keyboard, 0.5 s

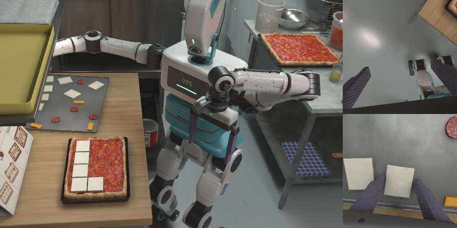R -574 1095 1512, 0 100 0, -2 0 -100, 64. L 176 810 933, 0 100 0, -78 0 63, 128. Base. Camera 1114, 4 59 81, 100 -7 0

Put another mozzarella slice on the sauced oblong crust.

R> f2 x8
